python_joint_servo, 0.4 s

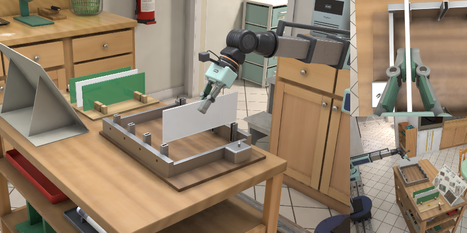R joints 13 101 113 113 8 -62 168, 849 -161 173, 63 -2 -77, -4 -100 0, 5. Torso joints 588. Base. Camera 1719 788 688, -58 -71 -39, -78 63 1
arm.servo_j([0.235, 1.764, 0.113, 0.113, 0.145, -1.090, 2.923])
arm.gripper.move(0.005)
torso.move(0.588)
base.move(0.000, 0.000, 0.000)

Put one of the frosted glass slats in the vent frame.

arm.servo_j([0.235, 1.749, 0.111, 0.111, 0.143, -1.068, 2.919])
arm.gripper.move(0.000)
